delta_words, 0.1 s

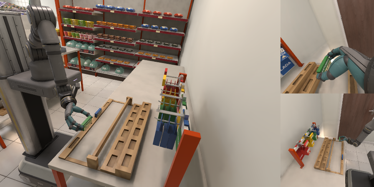R -187 400 435, 90 37 -21, -23 0 -97, 55, tips 13 6 104, 18 74 106, 4 74 105. Base. Camera 1313, 5 48 87, 99 -11 0

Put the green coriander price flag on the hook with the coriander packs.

R right 57 up 50 away 10 tipaway 0 close 14t500514499i500491500m500494499 B500500500
